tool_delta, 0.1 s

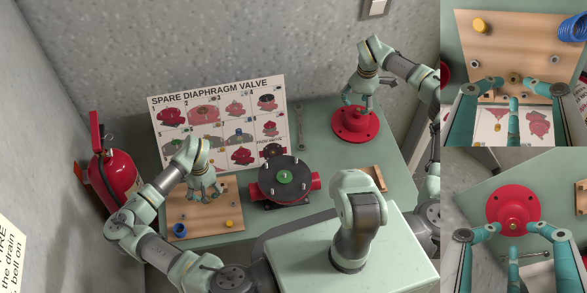R 346 1190 966, 0 100 0, -69 0 -72, 49, tips 0 -32 146, 28 17 146, -28 16 146. L -169 1247 689, 0 100 0, -77 0 -64, 39, tips 0 27 147, 24 -13 147, -24 -14 147. Camera 1307, -8 82 57, 100 10 0

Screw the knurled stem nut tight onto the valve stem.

R500500500500500500501t500500500i500500500m500500500 L500500506500500500501t500500500i500500500m500499500
